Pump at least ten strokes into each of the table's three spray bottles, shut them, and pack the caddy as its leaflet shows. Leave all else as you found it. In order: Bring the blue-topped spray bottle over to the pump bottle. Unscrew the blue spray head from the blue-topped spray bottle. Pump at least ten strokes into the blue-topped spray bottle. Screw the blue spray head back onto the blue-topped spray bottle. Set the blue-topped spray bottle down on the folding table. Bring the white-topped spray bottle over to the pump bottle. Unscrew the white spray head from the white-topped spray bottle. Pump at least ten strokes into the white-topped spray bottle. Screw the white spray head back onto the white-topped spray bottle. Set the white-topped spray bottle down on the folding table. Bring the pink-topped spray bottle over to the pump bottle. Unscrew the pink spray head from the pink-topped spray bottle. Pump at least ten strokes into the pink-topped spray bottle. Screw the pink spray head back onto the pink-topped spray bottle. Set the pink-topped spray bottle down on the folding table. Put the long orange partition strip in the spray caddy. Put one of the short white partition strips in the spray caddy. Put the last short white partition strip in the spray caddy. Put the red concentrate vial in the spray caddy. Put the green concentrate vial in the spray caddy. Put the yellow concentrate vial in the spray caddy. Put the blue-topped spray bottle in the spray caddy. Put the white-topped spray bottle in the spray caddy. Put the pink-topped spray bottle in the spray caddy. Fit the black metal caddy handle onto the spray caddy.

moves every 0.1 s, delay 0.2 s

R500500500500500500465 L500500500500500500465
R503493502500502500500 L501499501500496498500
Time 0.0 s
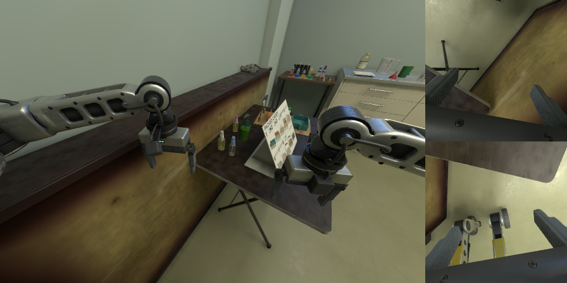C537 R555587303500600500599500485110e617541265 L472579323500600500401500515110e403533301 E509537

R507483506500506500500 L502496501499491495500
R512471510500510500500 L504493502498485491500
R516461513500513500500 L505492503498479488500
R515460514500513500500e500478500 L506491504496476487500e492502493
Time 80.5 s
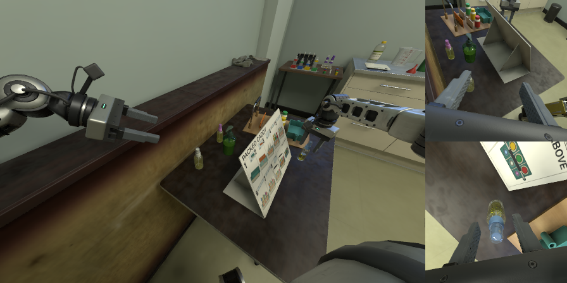C541 R607612365500600500443500582050e607540295 L463555324580552529532503405075e381539247 E481541

hold
hold
hold
hold
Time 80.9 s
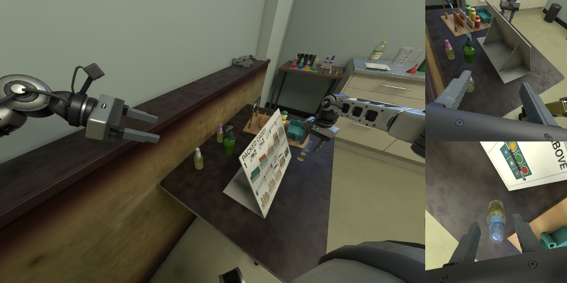C541 R607612365500600500443500582050e607540295 L463555324580552529532503405075e381539247 E481541

hold
hold
hold
hold
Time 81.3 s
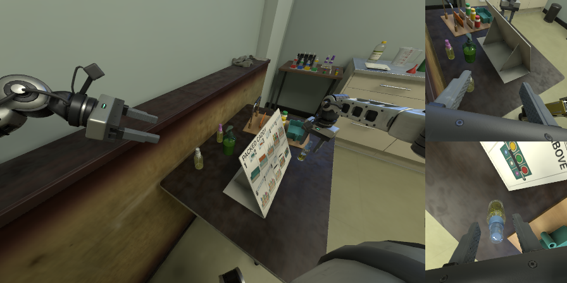C541 R607612365500600500443500582050e607540295 L463555324580552529532503405075e381539247 E481541

hold
hold
hold
hold
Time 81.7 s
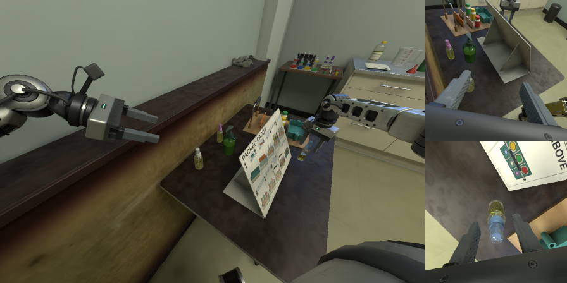C541 R607612365500600500443500582050e607540295 L463555324580552529532503405075e381539247 E481541

hold
hold
hold
hold
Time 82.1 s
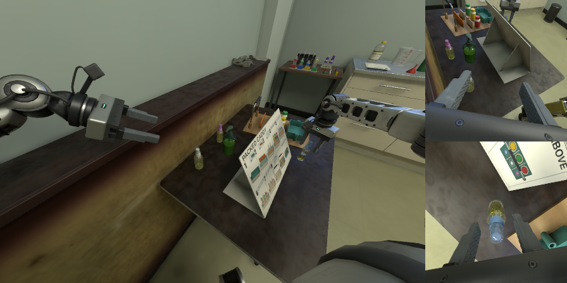C541 R607612365500600500443500582050e607540295 L463555324580552529532503405075e381539247 E481541

hold
hold
hold
hold
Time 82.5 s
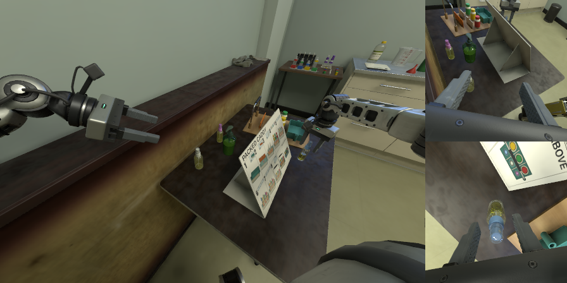C541 R607612365500600500443500582050e607540295 L463555324580552529532503405075e381539247 E481541

hold
hold
hold
hold
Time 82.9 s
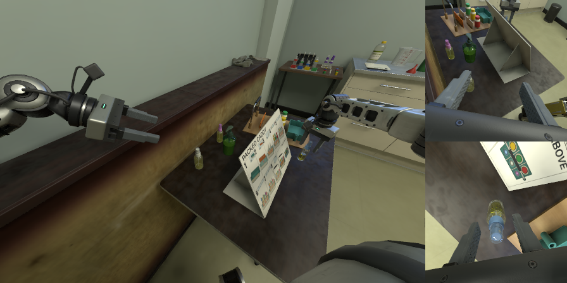C541 R607612365500600500443500582050e607540295 L463555324580552529532503405075e381539247 E481541

hold
hold
hold
hold
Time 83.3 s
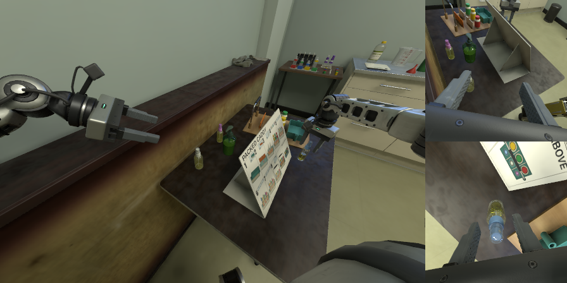C541 R607612365500600500443500582050e607540295 L463555324580552529532503405075e381539247 E481541

hold
hold
hold
hold
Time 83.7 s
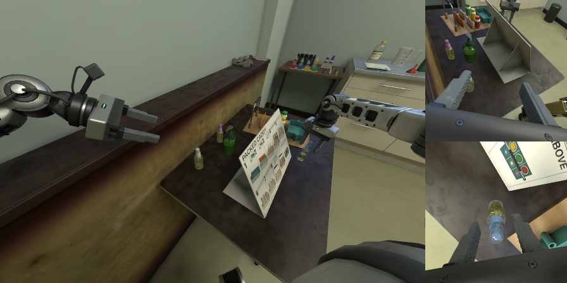C541 R607612365500600500443500582050e607540295 L463555324580552529532503405075e381539247 E481541

hold
hold
hold
hold
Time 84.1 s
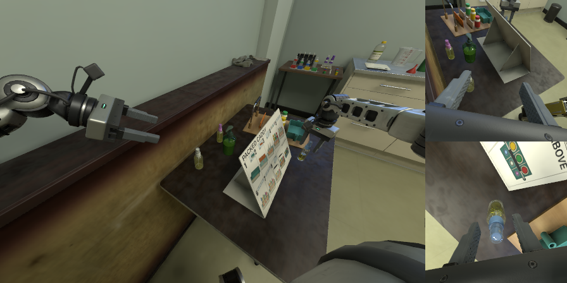C541 R607612365500600500443500582050e607540295 L463555324580552529532503405075e381539247 E481541

hold
R500488500 L501499500501500500500
R499474500 L501499499501501500500
R494461499500501500500 L500499499
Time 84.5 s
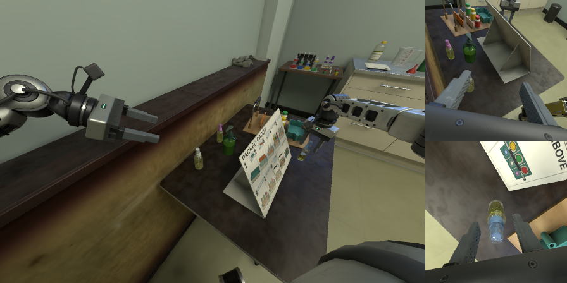C541 R607611365500600500443500582050e607540295 L463555324580552529532504405075e381539247 E481541

R489453498499502500500
R485451498499502500500
R484451499500502500500
R483451499500502500500
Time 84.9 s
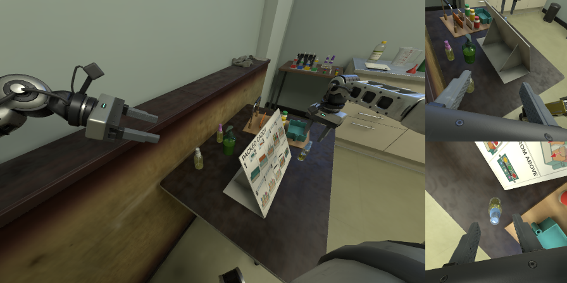C541 R604593365500600500445500583050e609536293 L463554323580552529531504405075e381539247 E481541

R482452498500502500500
R479454498499502500500
R474457498499502500500e491488509
R464468497500502500500e491489510
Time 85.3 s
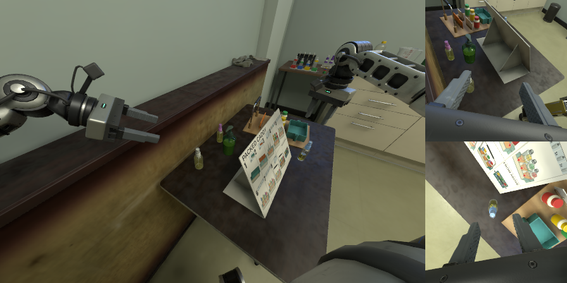C541 R596571364500600501448500585050e609531294 L463554323580552529531504405075e381539247 E481541

R456480496500502500500
R451491496499502500500
R448497496499502501500
R448501495500502500500
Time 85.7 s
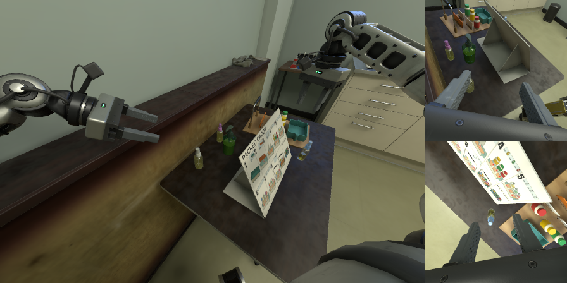C541 R579558363500600500450500587050e605527298 L463554323580552529531504405075e381539247 E481541

R448501495500502500500
R448500496500502501500
R448500496500502501500
R448500495500502500500e477492515
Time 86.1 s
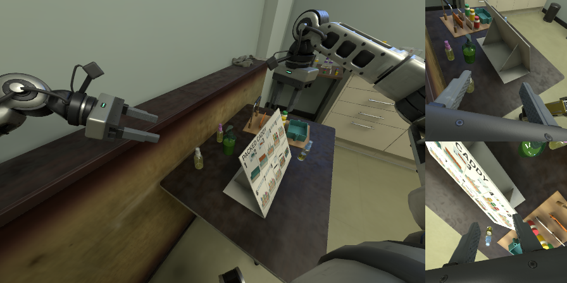C541 R556558361500600500453500588050e598527305 L463554323580552529531504405075e381539247 E481541

R448500495500502500500e474487515
R449499495500502501500
R449500496500502501500
R448500496500502500500
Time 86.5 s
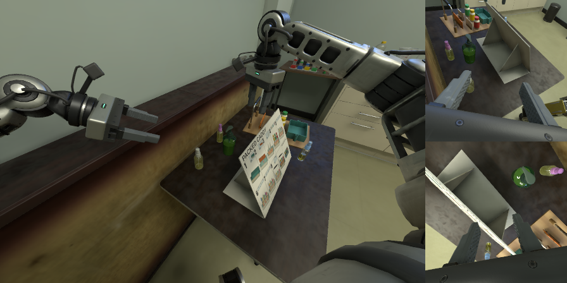C541 R533559358500600500456500590050e587524312 L463554323580552529531504405075e381539247 E481541

R448501495500502500500
R449503495500502500500
R450508496500502501500
R456520497500502501500
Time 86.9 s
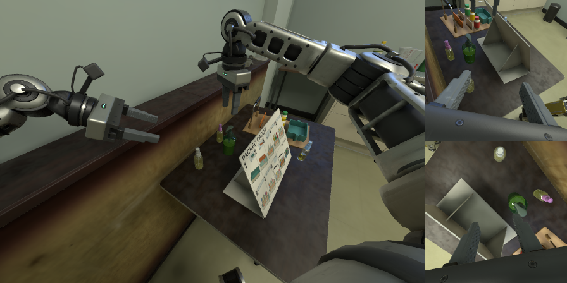C541 R510559356500600500459500591050e572523319 L463554323580552529531504405075e381539247 E481541

R464532497500502500500
R473541497500502500500
R479547498501502500500
R483549499500503501500
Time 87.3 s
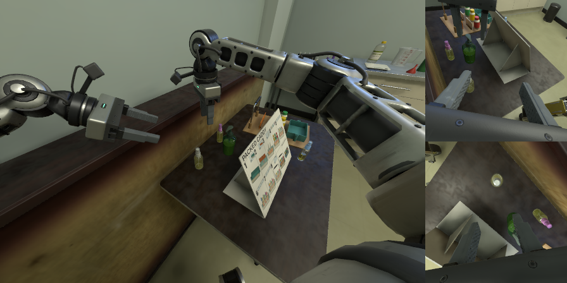C541 R492569354500600500462501592050e556526322 L463554323580552529531504405075e381539247 E481541

R484547499500502501500
R486539499
R490529498500501500500
R495515499
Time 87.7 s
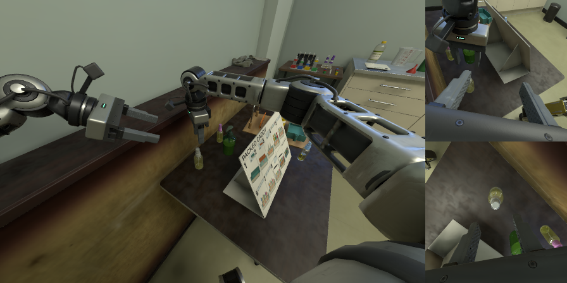C541 R484590354500600500465500594050e550535322 L463554323580552529531504405075e381539247 E481541

hold
R500500500
hold
hold
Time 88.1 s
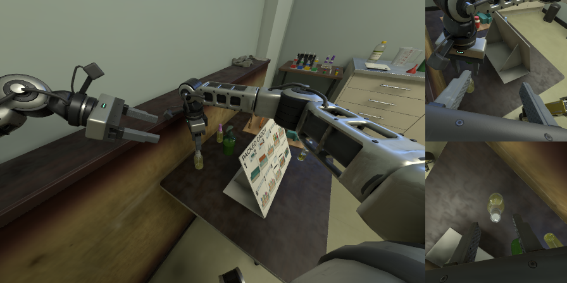C541 R482596353500600499466500594050e547539321 L463554323580552529531504405075e381539247 E481541

hold
hold
hold
hold
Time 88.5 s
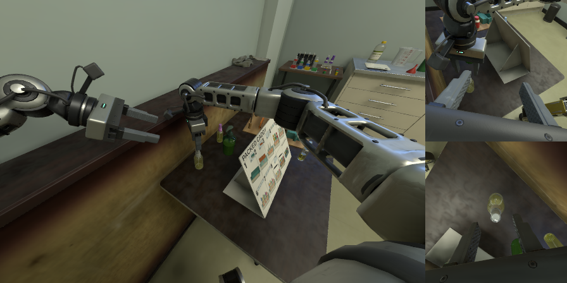C541 R482596353500600500466500594050e547539321 L463554323580552529531504405075e381539247 E481541

hold
hold
R500511500501500500500
R501522500
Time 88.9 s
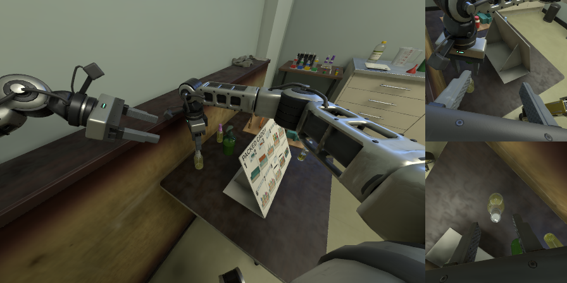C541 R482596353500600500466500594050e547539321 L463554323580552529531504405075e381539247 E481541

R502525500
R501522500
R500521499
R500519500
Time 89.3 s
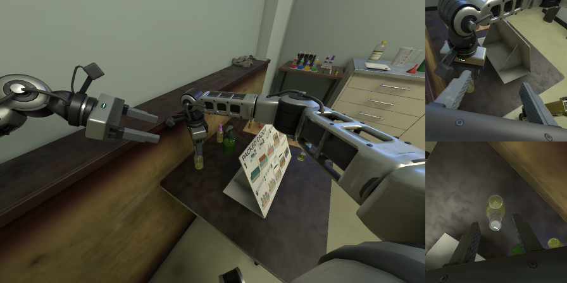C541 R483605353500600500466500594050e547542321 L463554323580552529531504405075e381539247 E481541

R500512500
hold
hold
hold
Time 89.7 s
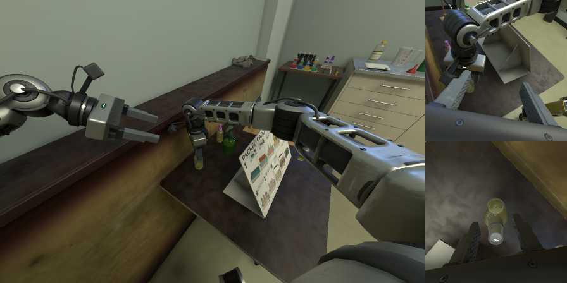C541 R483611353500600500466500594050e547546320 L463554323580552529531504405075e381539247 E481541

hold
R500500500500500500460
R500500500500500500460
R500500500500500500468
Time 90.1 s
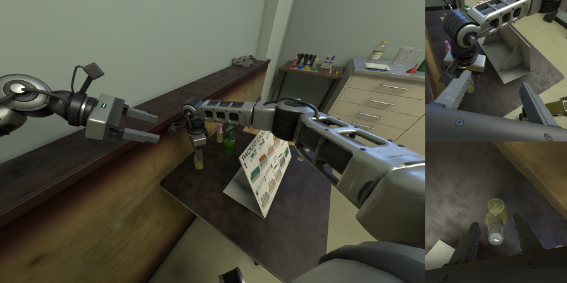C541 R483611353500600500466500594047e547546320 L463554323580552529531504405075e381539247 E481541

hold
hold
hold
hold
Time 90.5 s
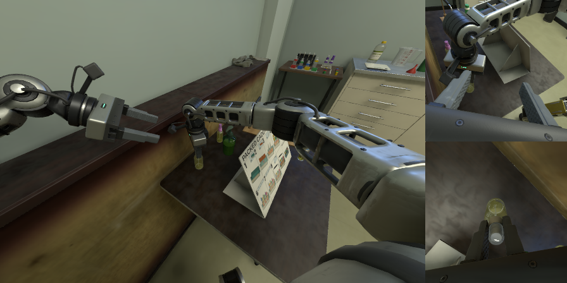C541 R483611353500600500466500594021e547546320 L463554323580552529531504405075e381539247 E481541

hold
hold
R500489500
R500477499500500501500
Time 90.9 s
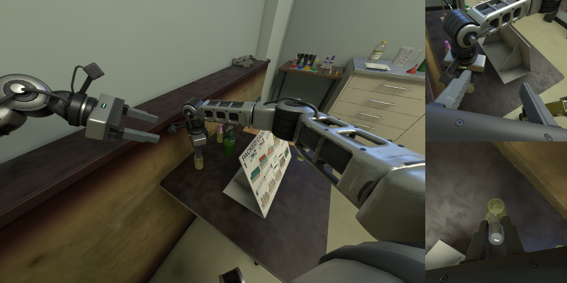C541 R483611353500600500466500594021e547546320 L463554323580552529531504405075e381539247 E481541

R498466492499501505500
R497460485497502508500
R497457482496503511500
R496458480496503512500
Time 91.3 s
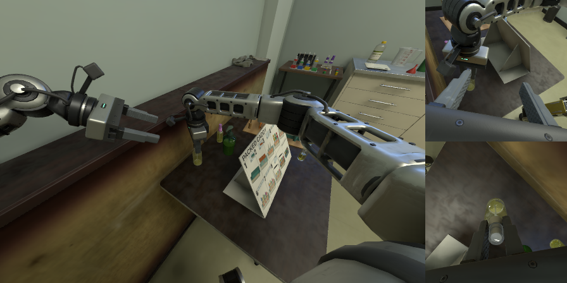C541 R482600351495600500467499594021e550543321 L463554323580552529531504405075e381539247 E481541

R496458479496503513500
R496457479496503513500
R496458479495503513500e518490498
R495458479495503512500e518490497
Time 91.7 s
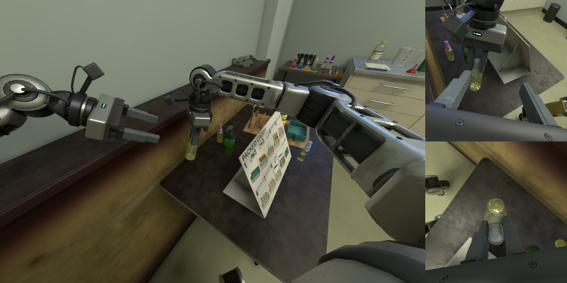C541 R481581342476597495472498596021e560538321 L463554323580552529531504405075e381539247 E481541

R495457479495503512500e516490497
R496458479495502512500 L502501500
R497465483496502511500 L509505503
R498474488497502508500 L516510506
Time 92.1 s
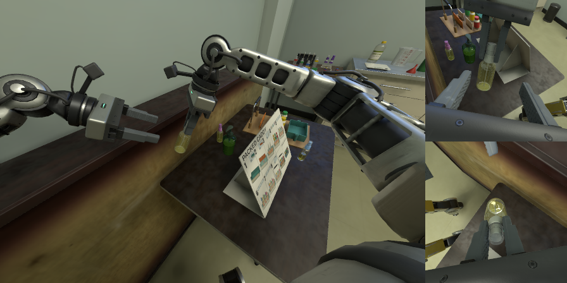C541 R479562333458590490476500597021e568533320 L463554323580552529532504405075e381539247 E481541

R499487494498501504500 L520514508
R499496498 L522514508
L522514508
L520513507
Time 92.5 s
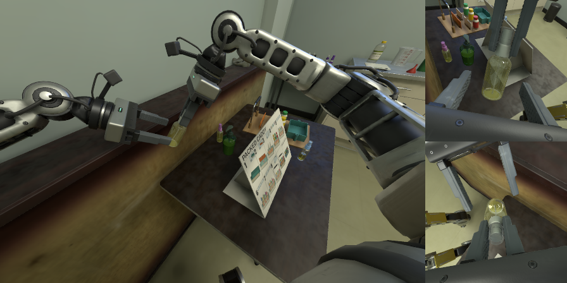C541 R478552328449585488478501598021e572531319 L470559326580552529531504405075e384540251 E481541

L512508504
hold
hold
hold
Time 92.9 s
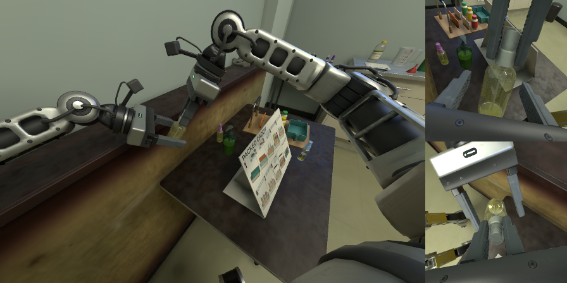C541 R478552328449585488478501598021e571531319 L477563328580552529531504405075e388542256 E481541

hold
hold
hold
hold
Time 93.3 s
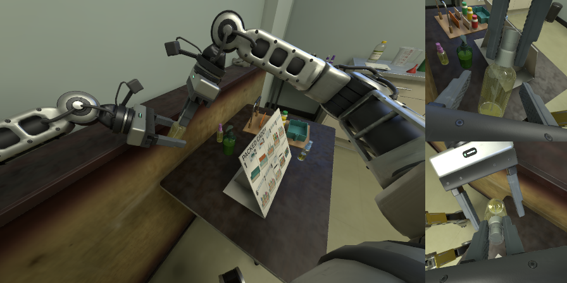C541 R478552328449585488478501598021e572531319 L477563328580552529531504405075e388542256 E481541

hold
hold
hold
L500500500501500500460
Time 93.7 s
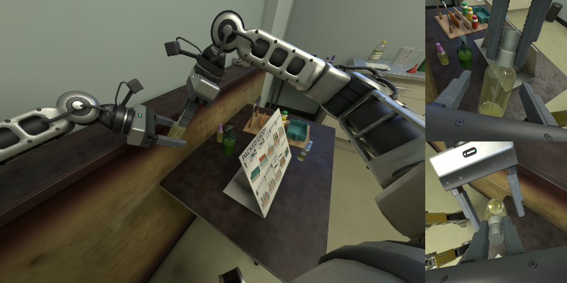C541 R478552328449585488478501598021e572531319 L477563328580552529531504405075e388542256 E481541

L500500500501500500460
L500500500500500500460
L500500500500500500461
hold
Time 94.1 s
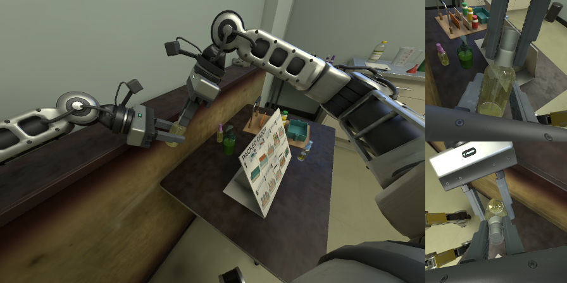C541 R478552328449585488478501598021e572531319 L477563328580552529531505405038e388542256 E481541

hold
hold
hold
hold
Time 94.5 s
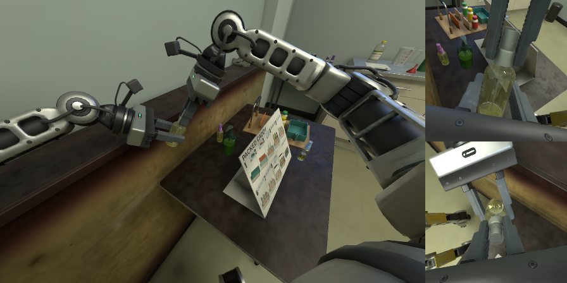C541 R478552328449585488478501598021e572531319 L477563328580552529531505405038e388542256 E481541

hold
hold
hold
R500500500508484502500
